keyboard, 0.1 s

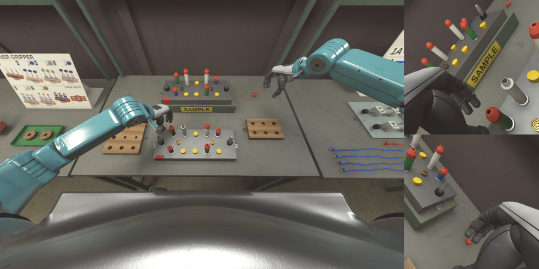R 299 409 461, 0 100 -1, -24 1 97, 47, tips 15 16 124, 24 78 125, 7 78 125. L -160 500 345, 0 100 0, -34 0 -94, 29, tips 14 -24 124, 23 -68 126, 5 -68 125. Base. Head 0 60. Camera 636, 0 87 50, 100 0 0

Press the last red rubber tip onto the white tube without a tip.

R> a4 w9 L> a22 r7 w1 q1 z16
